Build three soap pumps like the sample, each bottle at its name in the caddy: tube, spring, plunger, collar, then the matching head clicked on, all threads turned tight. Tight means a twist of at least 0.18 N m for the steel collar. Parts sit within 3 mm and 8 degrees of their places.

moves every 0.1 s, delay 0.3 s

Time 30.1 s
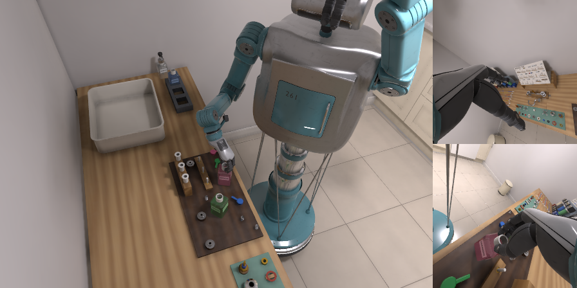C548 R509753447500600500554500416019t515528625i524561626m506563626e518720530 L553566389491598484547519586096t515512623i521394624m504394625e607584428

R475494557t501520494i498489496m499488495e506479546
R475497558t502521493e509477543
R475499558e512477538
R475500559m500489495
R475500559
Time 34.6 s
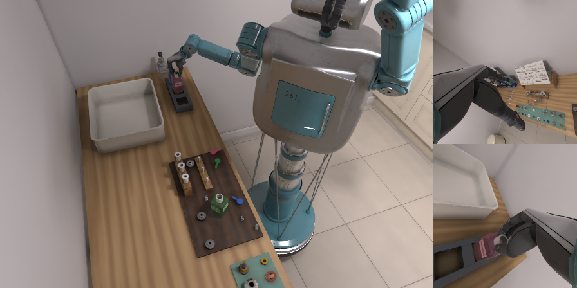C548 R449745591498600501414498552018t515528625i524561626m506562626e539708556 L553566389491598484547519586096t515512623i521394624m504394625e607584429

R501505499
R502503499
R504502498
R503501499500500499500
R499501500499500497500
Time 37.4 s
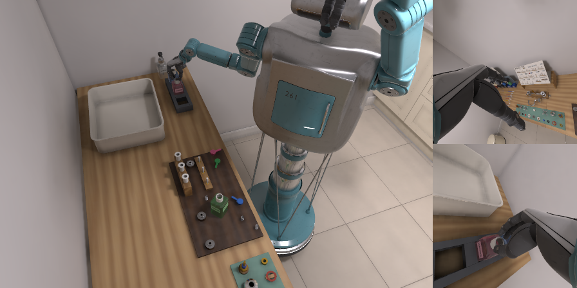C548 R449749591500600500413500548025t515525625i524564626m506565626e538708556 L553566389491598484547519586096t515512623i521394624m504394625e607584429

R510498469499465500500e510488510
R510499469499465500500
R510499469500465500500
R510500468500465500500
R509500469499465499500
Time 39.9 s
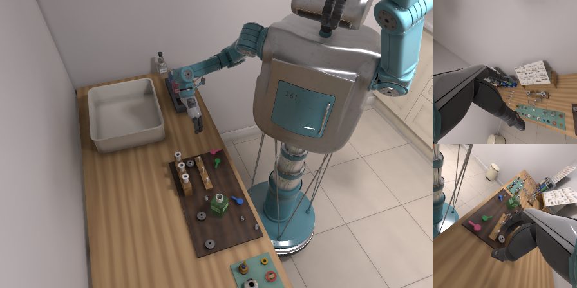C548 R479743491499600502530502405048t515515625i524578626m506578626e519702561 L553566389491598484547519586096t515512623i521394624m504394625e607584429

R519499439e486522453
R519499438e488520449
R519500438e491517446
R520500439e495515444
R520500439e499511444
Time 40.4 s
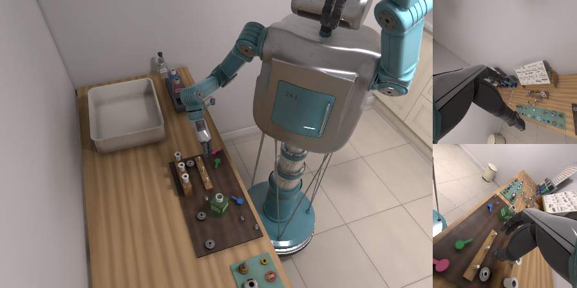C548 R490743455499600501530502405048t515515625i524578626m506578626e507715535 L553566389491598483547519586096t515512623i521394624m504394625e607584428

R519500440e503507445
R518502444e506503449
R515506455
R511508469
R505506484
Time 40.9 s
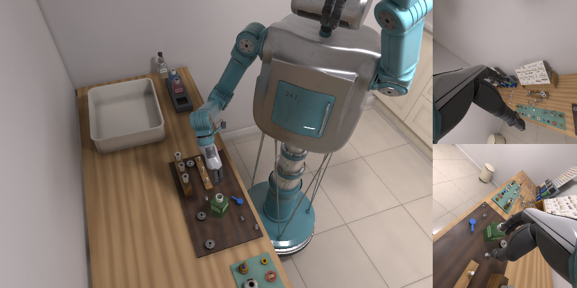C548 R499743425499600501530502405048t515515625i524578626m506578626e505720510 L553566389491598484547519586096t515512623i521394624m504394625e607584429

hold
R500501500
hold
hold
hold
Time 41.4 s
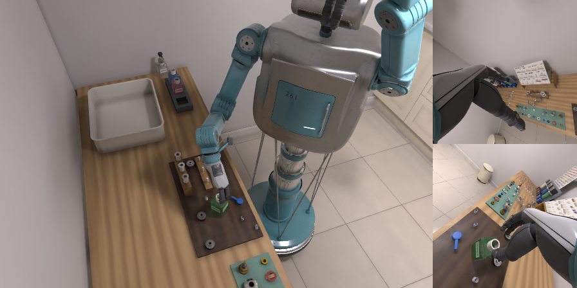C548 R503745410499600501530501405048t515515625i524578626m506578626e507720498 L553566389491598484547519586096t515512623i521394624m504394625e607584429

hold
R500509500499500500500t500508500i500494500m500494500
R499517501
R499519501i500494500m500494500
R499515500t500506500i500494500m500494500
R500511500t500505500i500494500m500494500
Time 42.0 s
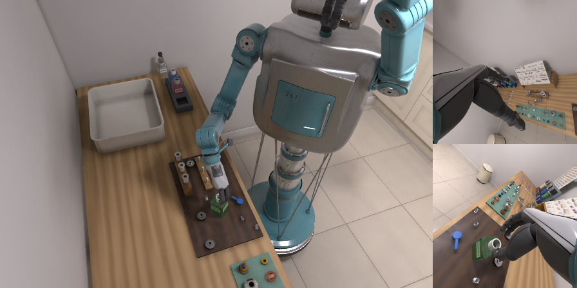C548 R503748410500600500530500405042t515519625i524576626m506576626e508720499 L553566389491598484547519586096t515512623i521394624m504394625e607584429

R500507500499501499500t500506500i500494500m500494500
Rt500506499i500493499m500494499
R500501500500500500500t500506499i500494499m500494499
Rt500500499i500494500m500499500
Rt500504499i499499500m500498499
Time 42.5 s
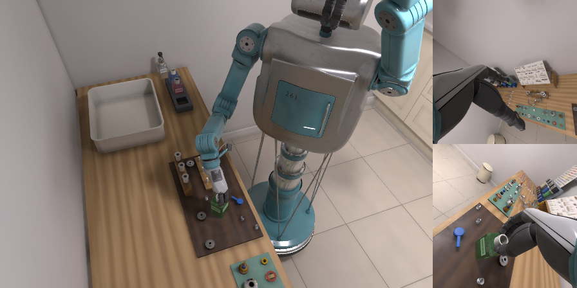C548 R503754411500600499529499404024t515528625i524566626m506567626e509721501 L553566389491598484547519586096t515512623i521394624m504394625e607584429

Rt501513497i499496499m500495498
Rt502520494i498494497m500491496
Rt501516495i499494498m500493497
R500498500i499493498m500492497
R500489502t501515496
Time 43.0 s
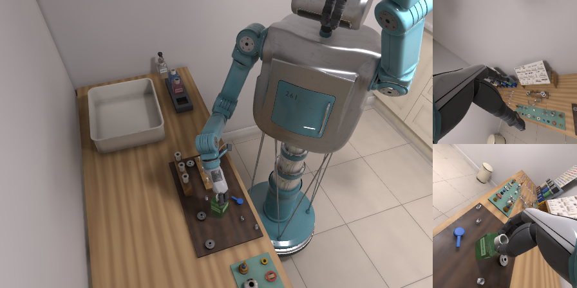C548 R503754411500600500530500404020t515529624i524563625m506565625e509721501 L553566389491598484547519586096t515512623i521394624m504394625e607584429

R498478506500501500500m500491497
R493472520500503500500
R489470535500505500500t501517495i498492498m499490497e496501525
R486474547500506500500t501519494i498491497m499489496
R484478553500507500500t502521493i498490497
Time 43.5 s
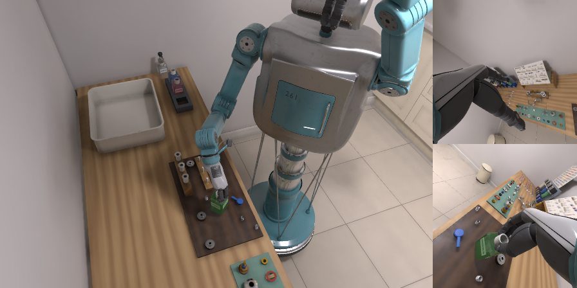C548 R503748413500600499528499404019t515530624i524563625m507565625e508720501 L553566389491598484547519586096t515512623i521394624m504394625e607584429

R483482556501507500500
R483484556501507499500
R483484556501507499500e507490547
R483484557501506500500e512488546
R483485557501506500500e515486546
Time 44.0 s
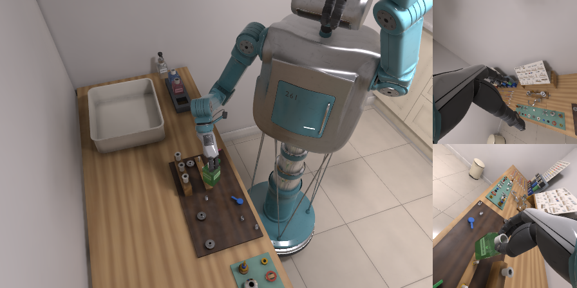C548 R495736439500600499517499401018t515530624i524563625m506564626e507719521 L553566389491598484547519586096t515512623i521394624m504394625e607584430

R483487557500507500500e518484544
R482489558500507500500e524484540 Le498501503
R482492559501507500500e527484535
R482495558501507500500e529484530 Le501500498
R482497558501507500500e530484525
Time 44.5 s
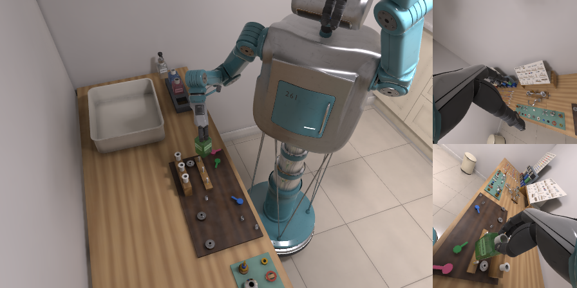C548 R486728469500600499504499400018t515530624i524563625m506564626e514712546 L553566389491598484547519586096t515512623i521394624m504394625e607584429

R481500559501507500500e528485520
R481504560501507500500
R482507559500507500500
R482509558500507500500
R482512558501507500500
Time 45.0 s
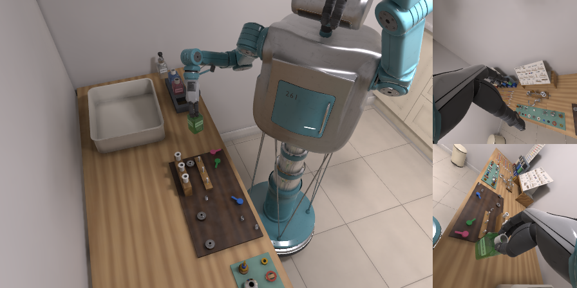C548 R477726500500600499492499400018t515530624i524563625m506564626e529704560 L553566389491598484547519586096t515512623i521394624m504394625e607584428

R482514557501507500500
R483515557501507500500
R483515556501507500500
R483515556501507500500
R483515556501507500500
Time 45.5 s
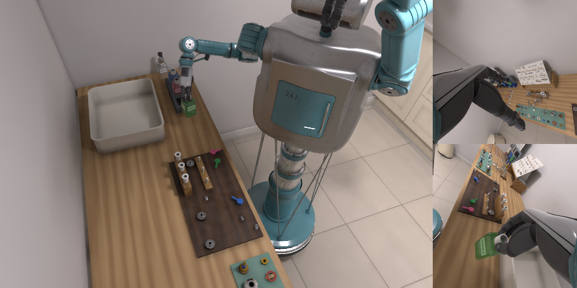C548 R467732535500600499478499402018t515530624i524563625m506564626e538697567 L553566389491598484547519586096t515512623i521394624m504394625e607584428

R483516554501506501500
R484517549501506501500
R488517538501505500500
R492516526501504500500
R495510513
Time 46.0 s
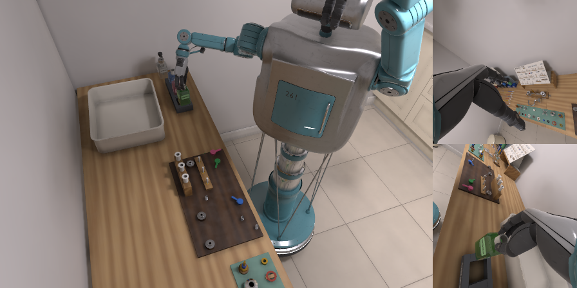C548 R460740561500600499467499405018t515530624i524563625m506564626e533694569 L553566389491598484547519586096t515512623i521394624m504394625e607584428

R498503504
hold
hold
hold
hold
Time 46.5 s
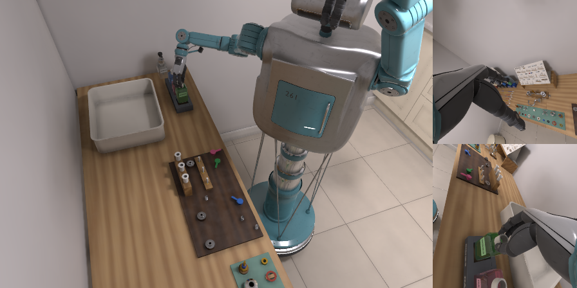C548 R457745571500600499463499407018t515530624i524563625m506564626e527693570 L553566389491598484547519586096t515512623i521394624m504394625e607584428

hold
R500501504495501502500
R501503508491502504500
R501503508491502504500
R502503506493501503500
R501503503
R501505501
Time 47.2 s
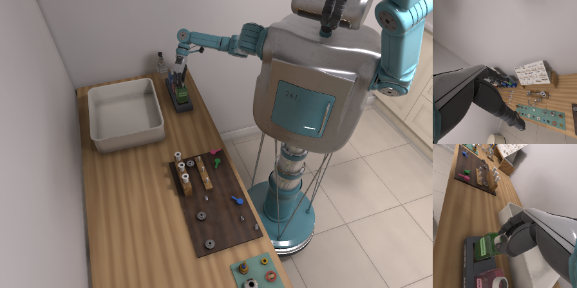C548 R457746572497600493462492408018t515530624i524563625m506564626e527694569 L553566389491598484547519586096t515512623i521394624m504394625e607584428

R501504503500500500500
R502502504
R501500502501500499500
R500501499503500499500
R498503496505500498500
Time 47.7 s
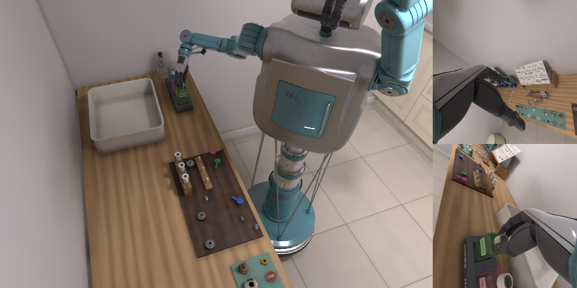C548 R458748574494599487461485409018t515530624i524563625m506564626e526694569 L553566389491598484547519586096t515512623i521394624m504394625e607584428

R497506493506500497500
R496508492506500497500t501520493
R496510493505500498500
R498511496
R500510498
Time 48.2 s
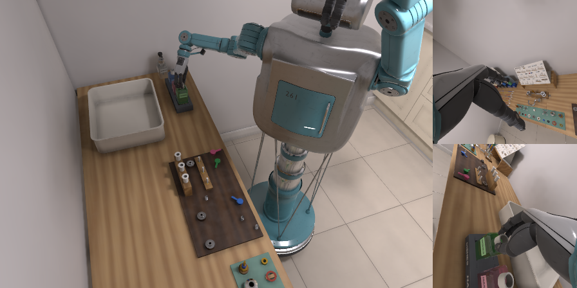C548 R457749573497600493461492408018t515530624i524563625m506564626e526694569 L553566389491598484547519586096t515512623i521394624m504394625e607584428

R500507500
R500505500
hold
hold
hold
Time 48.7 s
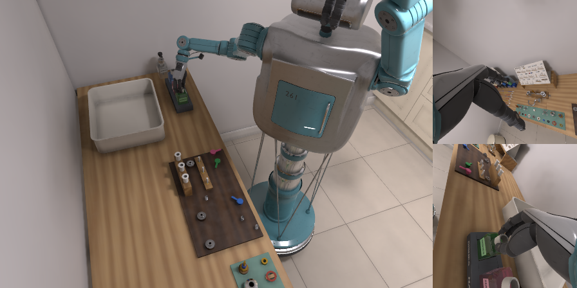C548 R456755572499600497461497408018t515530624i524563625m506565626e525696568 L553566389491598484547519586096t515512623i521394624m504394625e607584428

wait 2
R500501500500499499500t501510498i499495499m500494498
Rt501500500i500499500m500499500
R500501500500500500500t500499500i500501500m500501500
R500498500t500499500i500502500m500502500
R500487501t500499500i500503500m500502500
R500475497t500498500i500503500m500503500
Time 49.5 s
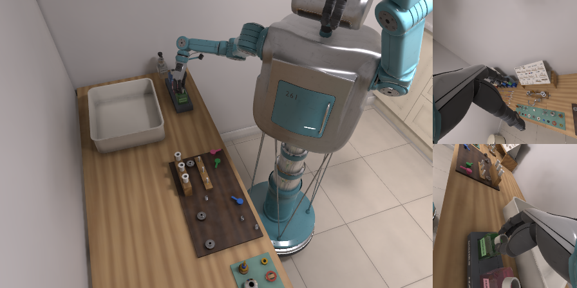C548 R456755572499600497462497408020t515529625i524563626m506565626e525696567 L553566389491598484547519586096t515512623i521394624m504394625e607584428

R502473479t500492500i500508500m500508500
R503480458t500490500i500510500m500509500
R503490445
R503496440
R503499439499499500500e508518484
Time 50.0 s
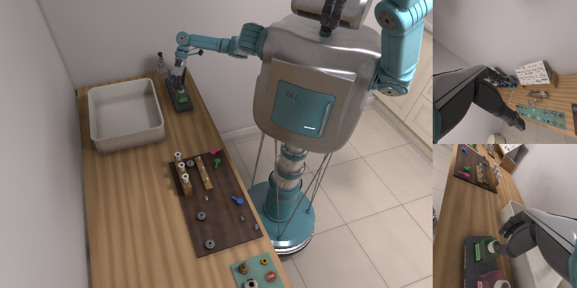C548 R456747568499600498461497408028t515525625i524568626m506570626e528695569 L553566390491598484547519586096t515512623i521394624m504394625e607584428

R503500439498499500500
R503501439
R504501439
R503500439499499501500
R503500440
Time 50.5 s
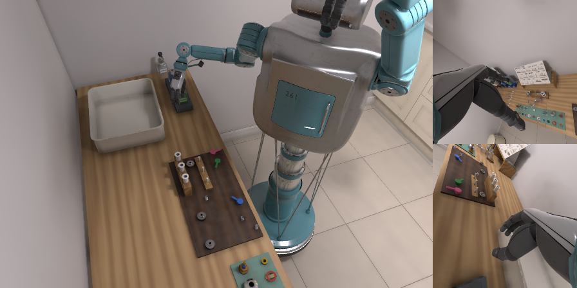C548 R458744537499600497462497408043t515518625i524576626m506576626e534703562 L553566389491598484547519586096t515512623i521394624m504394625e607584428

R503500440499499500500
R503500439499499500500e487518475
R503501439e486518471
R504501440498499500500e486516470
R503502442e486514470
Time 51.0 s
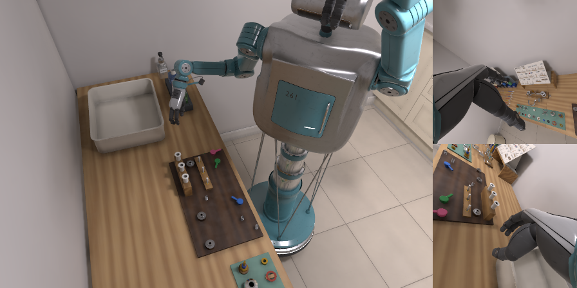C548 R459744504499600496463496407044t515518625i524576626m506576626e531710553 L553566389491598484547519586096t515512623i521394624m504394625e607584428

R503503445e487513469
R502506457
R502508470
R501506484
hold
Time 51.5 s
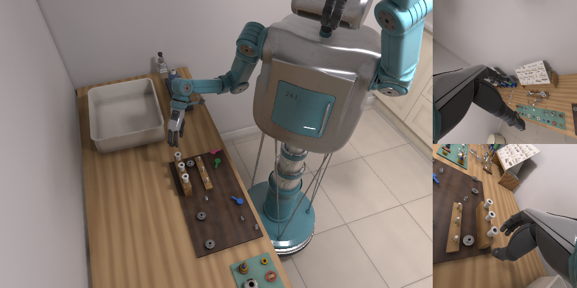C548 R460745472499600495464495407044t515518625i524576626m506576626e523719537 L553566389491598484547519586096t515512623i521394624m504394625e607584429

hold
hold
hold
hold
hold
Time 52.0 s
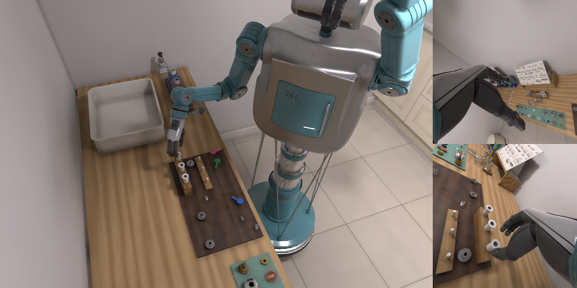C548 R460748464499600494464494407044t515518625i524576626m506576626e521720532 L553566389491598484547519586096t515512623i521394624m504394625e607584429

R500509501500500501500t500507500i500494500m500494500
R500517501
R500519500499499501500i500494500m500494500e503499506
R500516500t500505500i500494500m500494500e498496511
R500511500t500505500i500494500m500494500e498497508
R500507500i500494500m500493500e500499503
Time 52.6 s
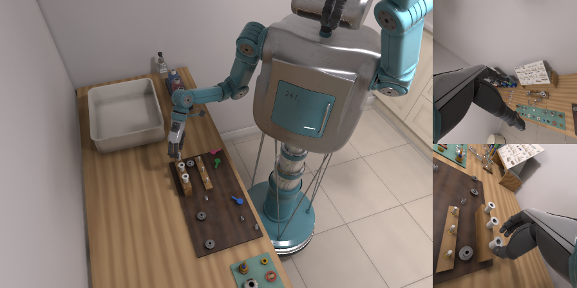C548 R460752464498600494464494407033t515523625i524571626m506571626e523720532 L553566389491598484547519586096t515512623i521394624m504394625e607584429

Rt500505500i500493500m500493500
R500501500t500505500i500494500m500493500
Rt500505499i500493499m500493499
Rt500501500i500493500m500498499
Rt500504499i499498499m500497498
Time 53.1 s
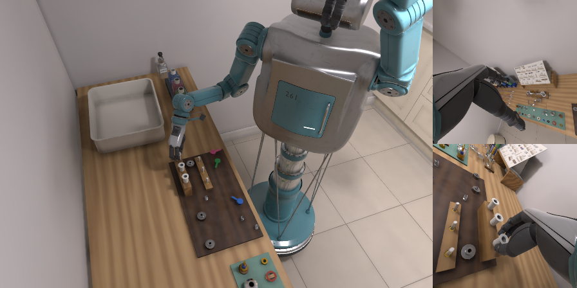C548 R460757464497600493465493407017t515529625i524562626m506562626e522719535 L553566389491598484547519586096t515512623i521394624m504394625e607584430

Rt501509498i499497499m500495498
Rt501511497i499497498
R500498500m500495498
R501488500t500508498
R501477500i499496499m500494498
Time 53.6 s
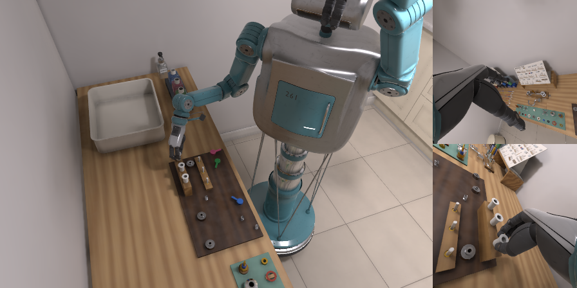C548 R460757464497600493465493407013t515531625i524558626m506560626e522719535 L553566389491598484547519586096t515512623i521394624m504394625e607584430

R500469500
R499465502500501500500
R498467512500503500500
R497472524500505500500
R495480541500510499500e513494518
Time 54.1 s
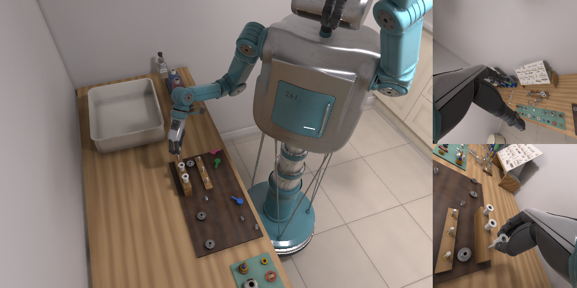C548 R460746464497600493465493407012t515532624i524558626m507560626e520719536 L553566389491598484547519586096t515512623i521394624m504394625e606584430

R493488555500515499500t501509497m500494497e524493521
R492493562501517500500t501510497i499496498e530492523
R492495564501518500500t501511497i499495498m499493497e528486529
R492495564500518500500t501512497m499493497e525481532
R492495564500517500500 Le499500502
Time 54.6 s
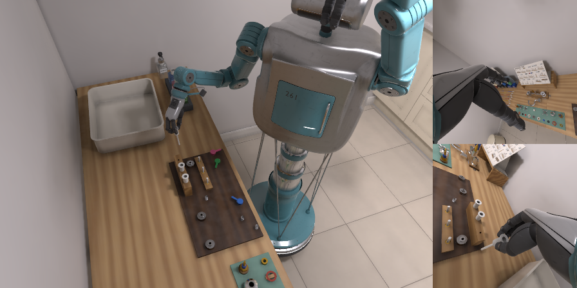C548 R458734488496600494446493416012t516532624i524558625m507559626e527715546 L553566389491598484547519586096t515512623i521394624m504394625e607584429

R492496564501517500500
R492496563501518500500t500510497
R491495562500518500500t500511497
R491495563500518500500t500508498i499497499m500495498
R492496564501517500500
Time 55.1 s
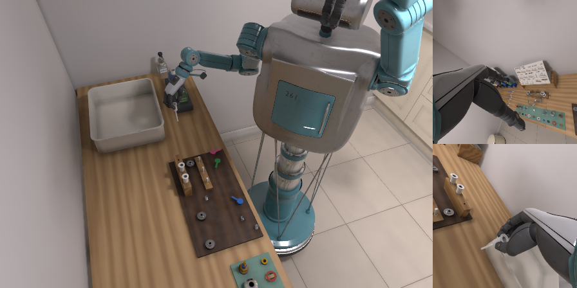C548 R454732519495600496424493435011t516532624i524558625m506559626e537708556 L553566390491598484547519586096t515512623i521394624m504394625e607584429

R492496564501517500500t500509497m500494497
R492495563501518500500t500510497i499496499m500493497e499496504
R492495563501518500500t500511497i499495499e494499502
R491495563501517500500i499495498
R491495563501517500500
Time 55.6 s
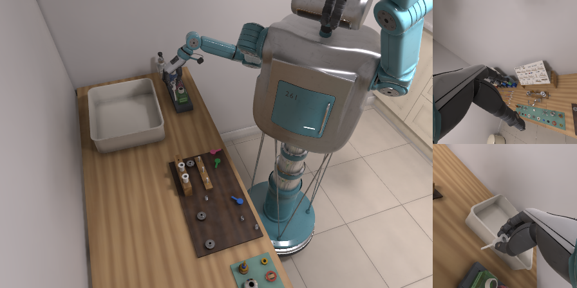C548 R450729553494600497407493463011t516532624i524558625m506560626e543702562 L553566389491598484547519586096t515512623i521394624m504394625e607584429

R491495563500518500500
R492496563500518500500
R491497561501517500500
R492499557502516500500
R493503546501514500500
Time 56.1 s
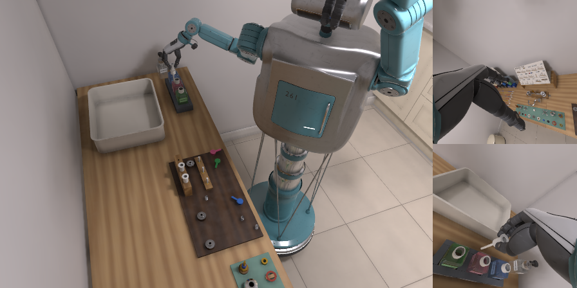C548 R446727587493600499400493495011t515532624i524557625m507559626e538698566 L553566389491598484547519586096t515512623i521394624m504394625e607584429

R495506533501510500500
R497505517501505500500
R499502506501502500500
Rt500508498i499498500m499494498
hold
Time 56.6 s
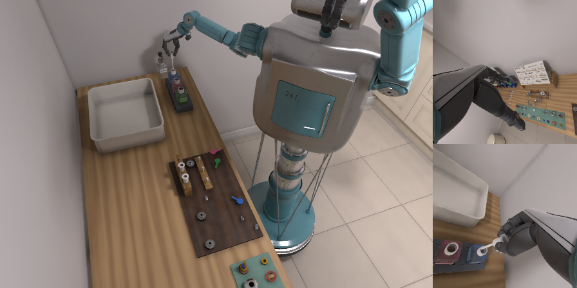C548 R443728612494600501402494519011t515532624i524557625m507559626e530692571 L553566389491598484547519586096t515512623i521394624m504394625e607584429

hold
hold
hold
R499502498503500500500
R498504497506500501500
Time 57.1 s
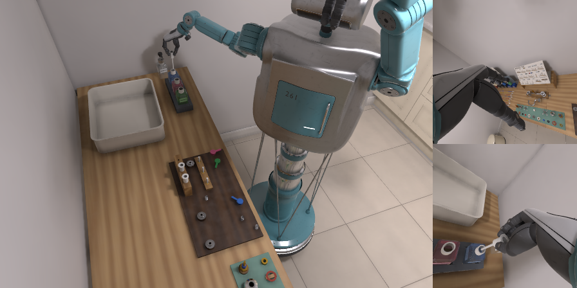C548 R443728612494600502402493520012t515532624i524558626m506559626e529692571 L553566389491598484547519586096t515512623i521394624m504394625e607584429

R497505497507500501500
R498506497506500500500
R499509498
R499512499501500500500
R500519500
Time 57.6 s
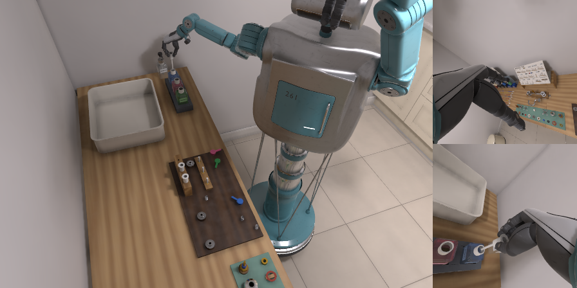C548 R442729612493599510402491519012t515532624i524558626m506559626e531694570 L553566389491598484547519586096t515512623i521394624m504394625e607584429

R500524500
R500526500
R500525500
R500521500
R500516500
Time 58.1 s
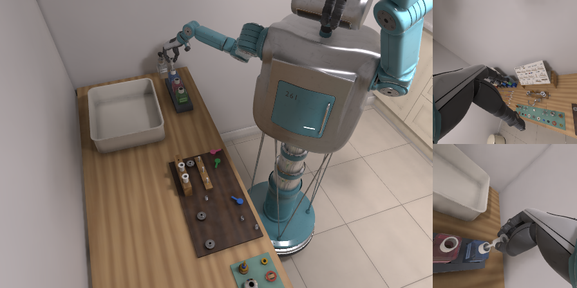C548 R442739611493599511402491519012t515532624i524558626m506559626e531697567 L553566389491598484547519586096t515512623i521394624m504394625e607584429

R500511500
R500509500
R500508500
R500507500
hold
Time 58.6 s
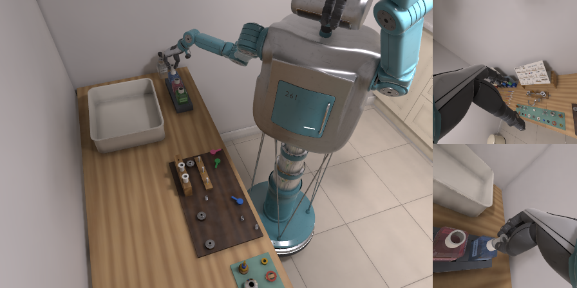C548 R442748611493599511402491519012t515532624i524558626m506559626e529700565 L553566389491598484547519586096t515512623i521394624m504394625e607584429

hold
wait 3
R500500500500499500500t500504499i500498499m500497499
Rt501500500i500499500m500499500
Rt500499500i500501500m500501500
R500500500500501501500t500499500i500502500m500502500
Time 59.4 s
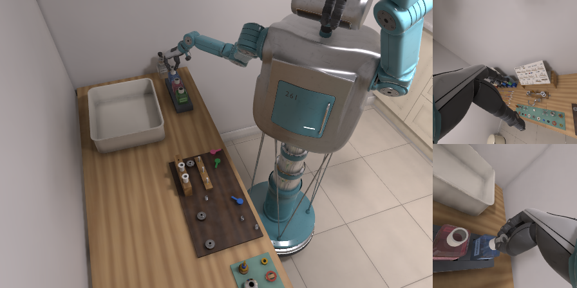C548 R442750611493599511402491519012t515532624i524558626m506559626e529700564 L553566389491598484547519586096t515512623i521394624m504394625e607584429

Rt500498500i500503500m500503500
R501501500t500497500i500503500m500503500
R502502501t500492500i500510500m500509499
R502500500t500488500i500514500m500513499e500502498
R502488498i500513500m500512499e503500500
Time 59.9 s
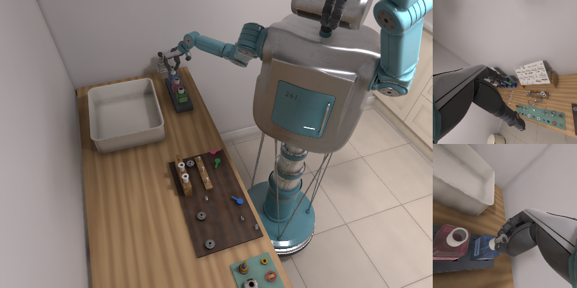C548 R442750611492599511402490519016t516530625i524560626m506562627e529700564 L553566389491598484547519586096t515512623i521394624m504394625e607584429

R502477491500499500500e508498503
R505479473500493499500e516502499
R508487454499487499500m501501500
R509495443499484500500
R509499439499483500500
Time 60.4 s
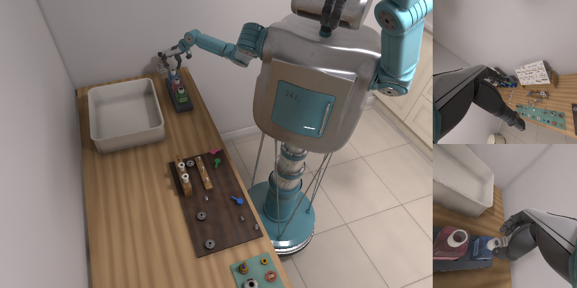C548 R443746610492599511402490518043t515518625i524575626m506576625e531700564 L553566389491598484547519586096t515512623i521394624m504394625e607584429

R509501438498482500500
R509501439498482499500
R510502439498482499500
R510502439498482499500
R509501438498483499500e507508489
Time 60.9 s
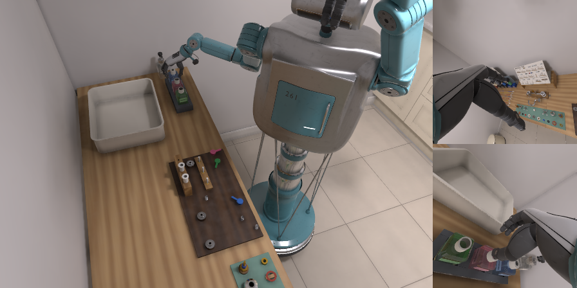C548 R447742581490599508401491491045t515517625i524576626m507577625e542705559 L553566389491598484547519586096t515512623i521394624m504394625e607584429

R509501439498483499500e504508489
R509501439498482499500e501507491
R509501439499482499500
R509501439499483499500
R509501440498483499500
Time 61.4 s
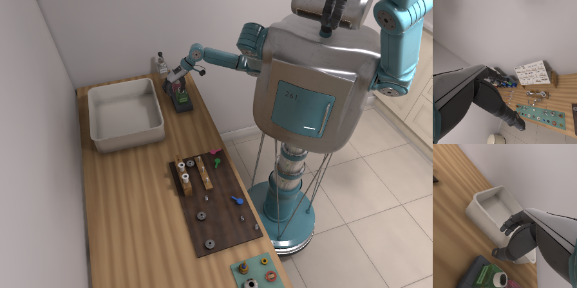C548 R452743548490599503408492461045t515517625i524576626m507577625e547708554 L553566389491598484547519586096t515512623i521394624m504394625e607584429

R509501440498482499500
R508501440499482499500e483504497
R508500440499483499500e475495511
R509501440499483499500e465488520
R510502440499483499500e462495509
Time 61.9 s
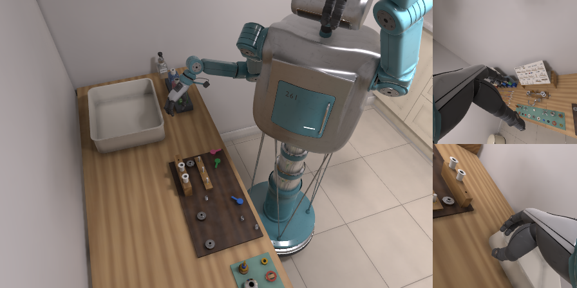C548 R456744516491600498426492433045t515517625i524576626m507577625e544712550 L553566389491598484547519586096t515512623i521394624m504394625e607584430

R509501440499483499500e463506490
R509500439499483499500
R509501439499483498500
R508503442499483498500
R507504447499484499500
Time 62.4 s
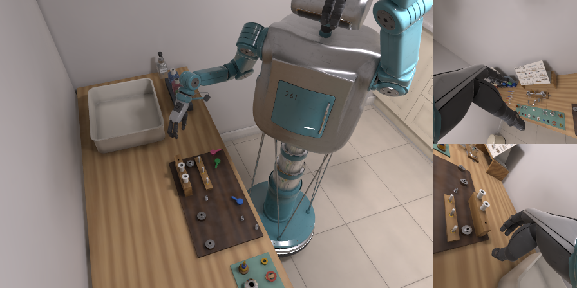C548 R461744483494600495450493414045t515517625i524576626m507577625e527711552 L553566390491598484547519586096t515512623i521394624m504394625e607584430

R506506458500487500500
R505508470500491500500
R503506484499495499500
hold
R500500500
